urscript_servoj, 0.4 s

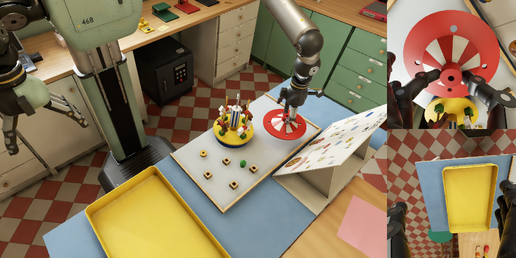R joints 145 54 -129 125 -80 29 62, 425 -297 396, 0 0 -100, 0 100 0, 126, tips 0 -75 145, 23 74 147, 0 74 147, -23 74 147. L joints 93 41 -122 60 -63 16 -113, 622 429 126, 1 0 -100, 70 -71 0, 28, tips 0 23 145, 23 -82 143, 0 -22 146, -23 -83 143. Torso joints 796. Base. Camera 913 -256 811, -52 40 -76, 62 78 -2
servoj([2.5357, 0.9394, -2.2497, 2.1754, -1.4034, 0.5099, 1.0908]) # right
rq_move(0) # right
set_thumb([0.000, -0.075, 0.145]) # right
set_index([0.023, 0.074, 0.147]) # right
set_middle([0.000, 0.074, 0.147]) # right
set_ring([-0.023, 0.074, 0.147]) # right
servoj([1.6165, 0.7166, -2.1377, 1.0492, -1.1006, 0.2857, -1.9735]) # left
rq_move(199) # left
set_thumb([0.000, 0.023, 0.145]) # left
set_index([0.023, -0.082, 0.143]) # left
set_middle([0.000, -0.022, 0.146]) # left
set_ring([-0.023, -0.083, 0.143]) # left
set_torso([0.796])
set_base([0.000, 0.000, 0.0000])

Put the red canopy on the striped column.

servoj([1.8265, 0.8066, -2.1334, 1.2102, -1.2706, 0.2939, -1.9679]) # left
rq_move(229) # left
set_thumb([0.000, 0.018, 0.144]) # left
set_middle([0.000, -0.014, 0.144]) # left
set_base([0.000, 0.000, 0.0003])
